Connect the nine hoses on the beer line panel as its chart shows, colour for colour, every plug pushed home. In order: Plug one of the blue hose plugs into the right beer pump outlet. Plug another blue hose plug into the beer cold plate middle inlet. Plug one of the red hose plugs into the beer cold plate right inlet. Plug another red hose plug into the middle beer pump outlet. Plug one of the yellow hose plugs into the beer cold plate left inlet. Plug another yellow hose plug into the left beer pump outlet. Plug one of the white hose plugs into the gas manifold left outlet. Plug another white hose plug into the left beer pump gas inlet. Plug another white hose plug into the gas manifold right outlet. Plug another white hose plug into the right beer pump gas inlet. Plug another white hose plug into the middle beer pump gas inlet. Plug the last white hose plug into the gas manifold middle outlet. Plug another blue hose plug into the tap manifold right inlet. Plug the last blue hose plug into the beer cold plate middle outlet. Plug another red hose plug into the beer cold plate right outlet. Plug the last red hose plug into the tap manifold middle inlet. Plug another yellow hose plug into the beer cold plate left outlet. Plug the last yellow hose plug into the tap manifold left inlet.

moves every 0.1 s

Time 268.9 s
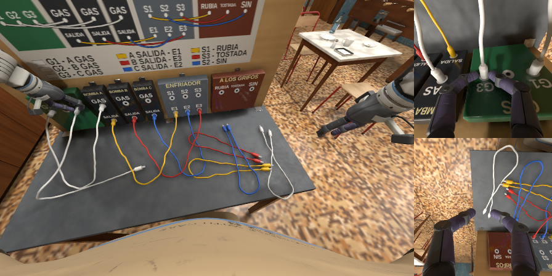C555 R591583315497598520401500483027t500478646i500522646e631510263 L365598357496593535401500488019t500518645i500483646e372528278 E500554

L503480484t500502500i500497500e494489489
L502486489t500502501i500497501
L501493495t500502501
L501497498t500502501
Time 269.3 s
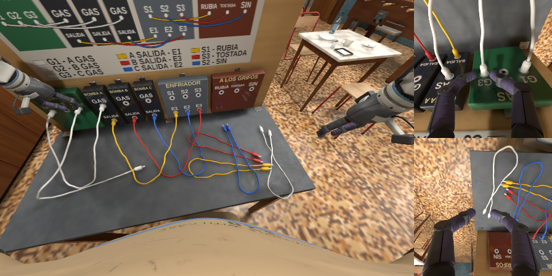C555 R591583315497598520401500483027t500478646i500522646e631510264 L366593353496593536401500488025t500521646i500480646e370525275 E500554

hold
Lt500501500
hold
L502499498
L509500493500506500500
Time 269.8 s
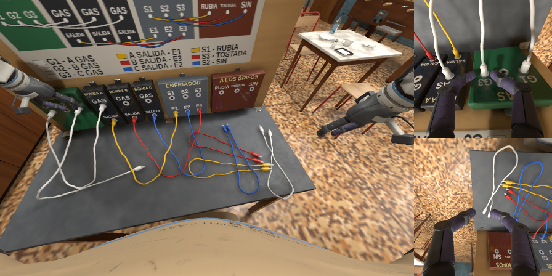C555 R591583315497598520401500483027t500478646i500522646e631510264 L366592353496593535401500488026t500522646i500479646e370525274 E500554

L517502486500513500500
L526505478500521500500
L533508472500527500500
L538512469499529500500
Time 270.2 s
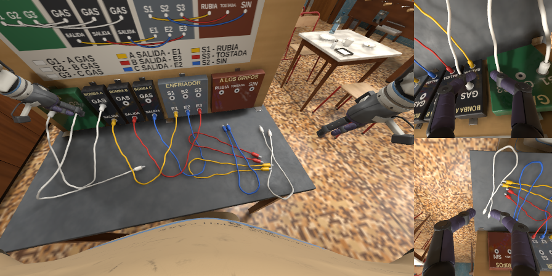C555 R591583315497598520401500483027t500478646i500522646e631510263 L376595345505593535401499517026t500522646i500479646e365528267 E500554

L539516469499528499500
L539519470499528499500
L539522469499527499500
L538522470499526499500
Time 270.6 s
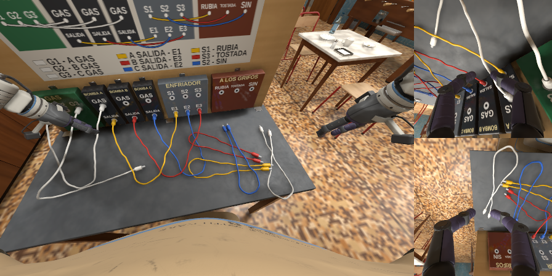C555 R591583315497598520401500483027t500478646i500522646e631510264 L393603332518594530416499554026t500522646i500479646e362532261 E500554

L539522470499527499500
L539522469499528500500
L538522470500527500500e502503505
L539524471500526499500
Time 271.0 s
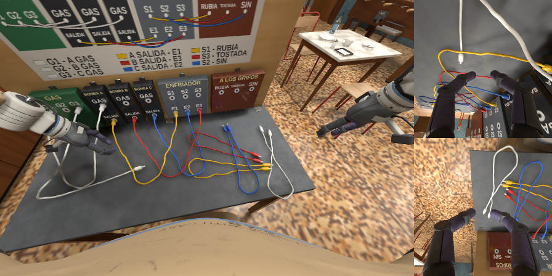C555 R591583315497598520401500483027t500478646i500522646e631510264 L410613320528594520443499582026t500522646i500479646e362534262 E500554

L536525474500524499500
L528527481500520500500
L518527489500513500500
L510521495499507499500
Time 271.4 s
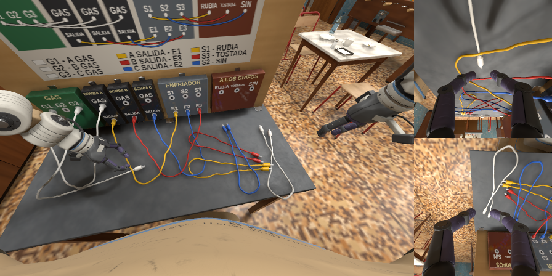C555 R591583315497598520401500483027t500478646i500522646e630510264 L422625311532594511469500595026t500522646i500479646e364538268 E500554

L504512498500503499500
L501505498
L500501499
hold
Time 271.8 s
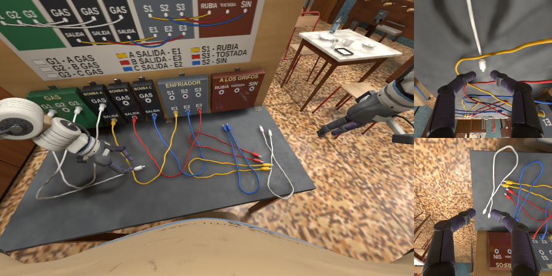C555 R591583315497598520401500483027t500478646i500522646e631510264 L423628311533594510471500596026t500522646i500479646e365539269 E500554

hold
hold
L501507498500498501500
L503516498500496501500
L504521499500496500500
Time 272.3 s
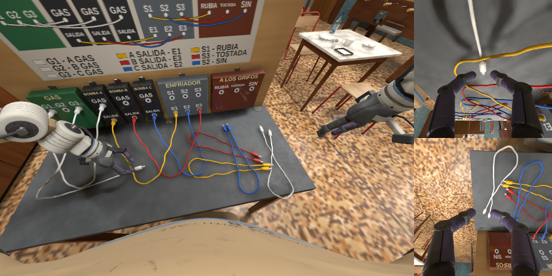C555 R591583315497598520401500483027t500478646i500522646e630510264 L423632311532594510469500595026t500522646i500479646e366541270 E500554

L503522499
L502516499
L501508499
L501503499501499500500
